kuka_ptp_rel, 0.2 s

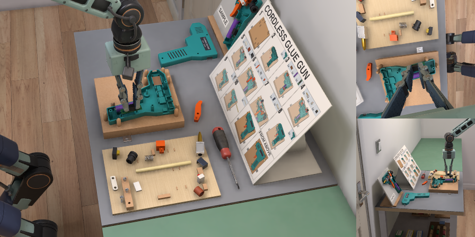R joints 53 27 52 111 -28 55 -84, 460 -88 920, 0 -2 -100, -99 -11 0, 16. Torso joints 293. Base. Camera 338 -1027 1880, 17 66 -73, 97 -23 3

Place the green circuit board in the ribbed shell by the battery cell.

PTP_REL {A1 -0.11, A2 -0.31, A3 0.61, A4 1.99, A5 0.04, A6 -1.71, A7 -0.32}
GRIP(10.2)
